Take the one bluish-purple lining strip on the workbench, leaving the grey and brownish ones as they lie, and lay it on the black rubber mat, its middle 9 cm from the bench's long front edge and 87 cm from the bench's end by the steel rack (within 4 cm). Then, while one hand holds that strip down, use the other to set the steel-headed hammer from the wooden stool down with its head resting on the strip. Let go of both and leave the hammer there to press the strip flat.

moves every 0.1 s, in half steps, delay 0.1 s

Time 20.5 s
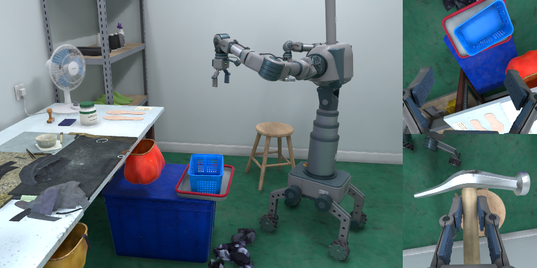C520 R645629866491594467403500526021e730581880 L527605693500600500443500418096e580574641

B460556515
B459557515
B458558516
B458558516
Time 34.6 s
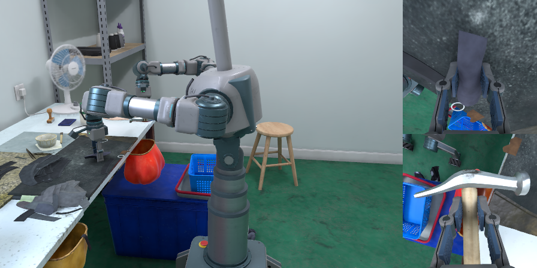C520 R438629644508594466403500477021e507581694 L396657589500600500439500579029e430579518

hold
hold
hold
hold
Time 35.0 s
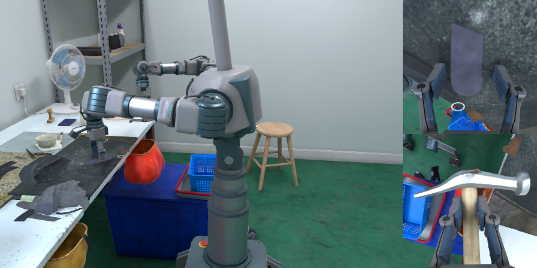C520 R438629644508594466403500477021e507581694 L396657589500600500439500579068e430579519

L501494496
L496478493
L491458488e502482499
L488450487e502478499
L490454486e502482499
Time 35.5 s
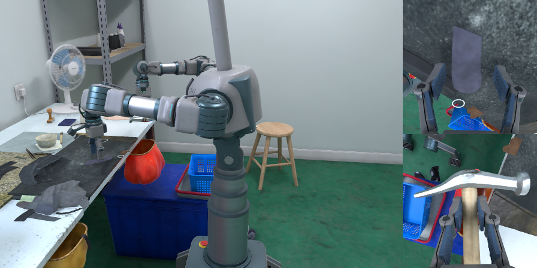C520 R438629644508594466403500477021e507581694 L395653588500600500439500579068e430576518

L495472491
L499488496
hold
hold
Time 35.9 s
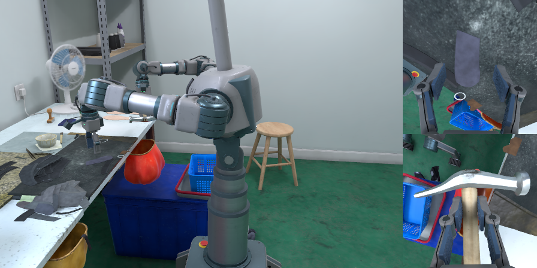C520 R438629644508594466403500477021e507581694 L393647586500600500439500579068e430573516

R474504474 L501502489511484495488
R445514449 L500504484522468488476
R433518437 L495508481525462485500
R433516437 L495508483525462485479
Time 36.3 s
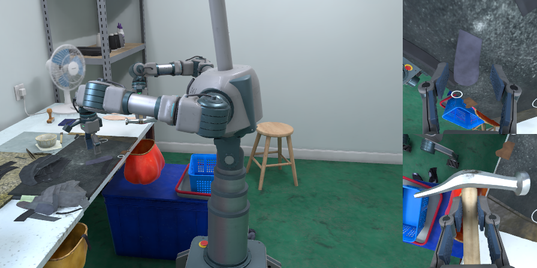C520 R432632639508594466403500477021e500582692 L393648585503600508430497571052e428574511

R438516438 L499504482524462487500e491518453
R438516440 L500504484524462487483e496516447
R436516441 L498504484525464487500e496522447
R434518441 L498506484525464485485
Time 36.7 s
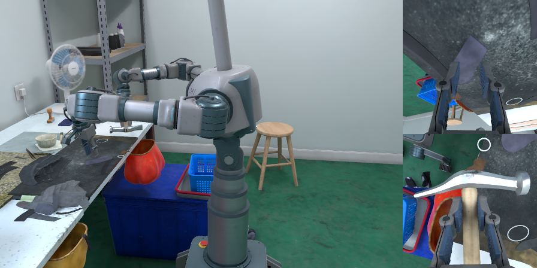C520 R418637626509594466403501476021e483583684 L392650581508596527412494547023e427578499

R436518441 L497506482523464485500
R436518441 L498506484524464487489
R436516439e431508436 L499508488520470490500
R436518439e434508431 L500516492514480492500
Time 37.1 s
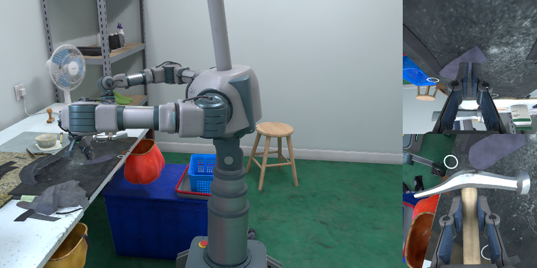C520 R403642613509594466403501477021e467585673 L391652578507588546402497521000e427582486

R436516441 L501522498507490496500
R440516446 L502526501
R464506466 L502516501
R491498488 L504508499
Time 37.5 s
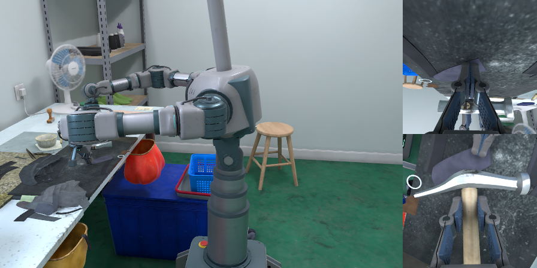C520 R389647600509594466403501476021e455587658 L390657578505585553401500511000e427587483

R500496500
hold
R502496499
R505510495
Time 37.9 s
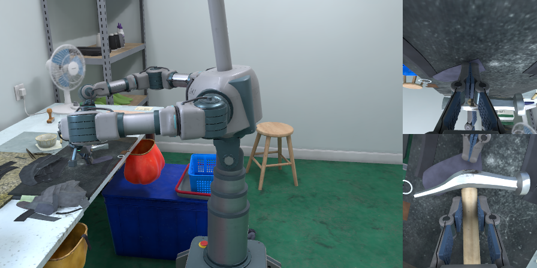C520 R388647599508594466403500477021e454588656 L391657578505584553401499511000e427587483

R509524489
R511530487
R508524490
R506520492
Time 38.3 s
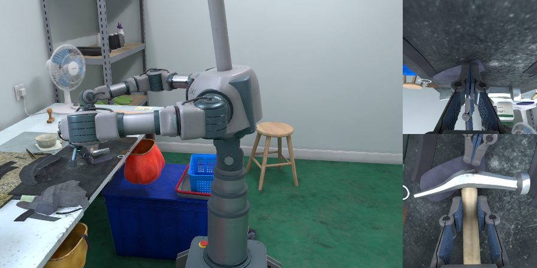C520 R389653597508594467403500477021e454590656 L391657578505584553401499511000e427587483

R505514495
R501506498
R501502498502500499525
R501502498
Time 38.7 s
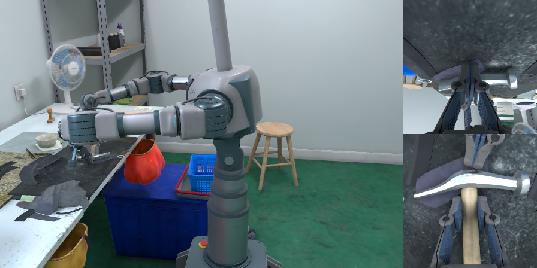C520 R390656596508594466403500476021e453592655 L391657578505585553401499511000e427587483

hold
hold
hold
hold
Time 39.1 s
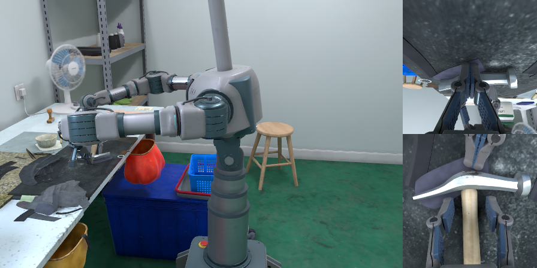C520 R390657595508594467403500477046e453592655 L391657578505584553401499511000e427587483

hold
hold
R498498501
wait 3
R501470510 L502482485e500488494
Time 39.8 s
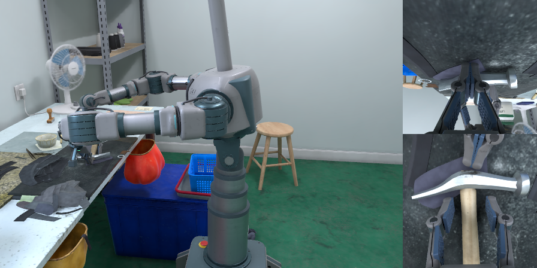C520 R389657595508594467403500477046e453592655 L391657578505584553401499511000e427587483

R501442518500500500511 L503454472499500498521e503472479
R509424516 L509432464500500500500
R523424508500500500530 L522432457500500500540
R532422504 L531434452500502500540
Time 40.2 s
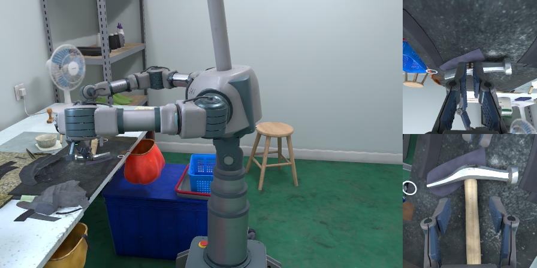C520 R390645599508594467403500477060e454588658 L392647572505585553401499510017e428581477

R539420500500500500530 L536434449500502500540
R545418496 L540434448499500498540e522460444
R545424496 L540440450499500498534
R528452497 L527462468
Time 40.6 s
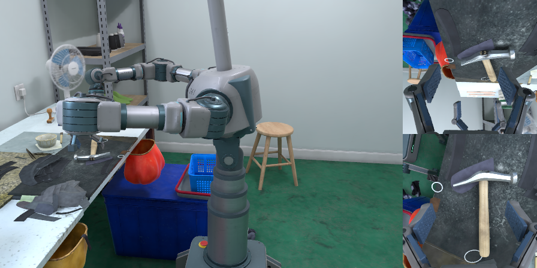C520 R398628599507594467403499477096e459580664 L399634561505584553400499510090e432572464

hold
hold
hold
hold
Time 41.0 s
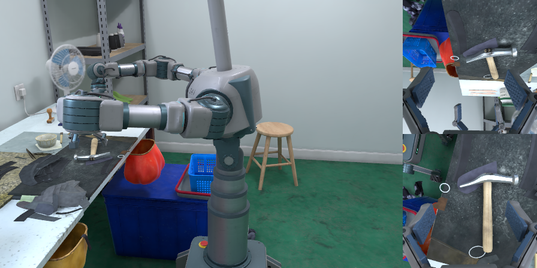C520 R400625599508594467403500477096e461578665 L401631559506584553401500510096e435570460

hold
R504496499 L502496499
R504496499 L502496499
hold
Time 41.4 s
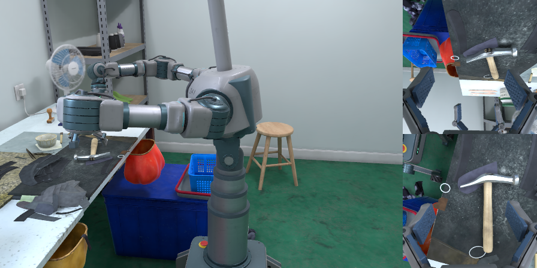C520 R401625599508594467403500477096e461578665 L401631559506584553401500511096e435570460

hold
hold
hold
hold
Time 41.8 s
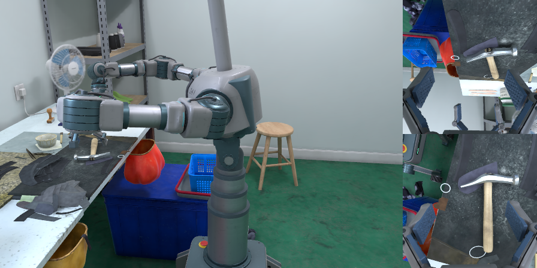C520 R401624599508594467403500477096e461577666 L401631559506584553401500511096e435570460

hold
hold
hold
hold
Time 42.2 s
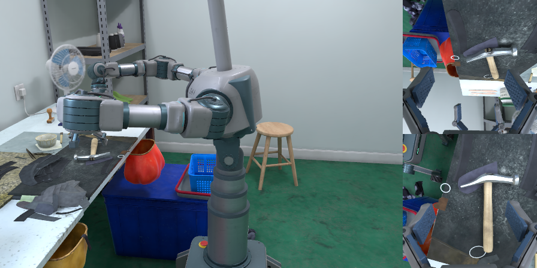C520 R401624599508594467403500477096e461577666 L401631559506584553401500511096e435570460

done
